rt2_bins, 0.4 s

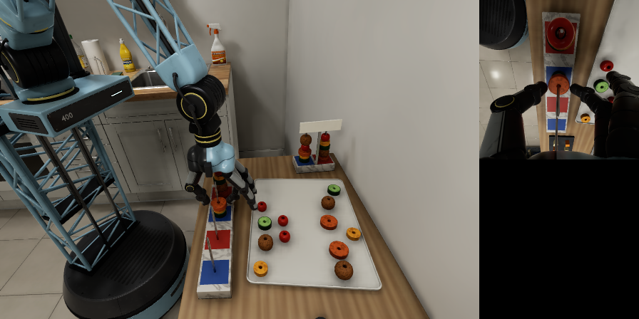R 661 -79 92, 0 0 -100, 94 34 0, 42, tips 0 -34 176, 30 95 176, 0 31 178, -30 95 176. Camera 922 -511 546, -33 76 -56, 93 35 -7

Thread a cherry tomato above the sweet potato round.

0 136 129 191 128 128 117 172 128 127 128 128 146 118 128 130 128 128 144 119
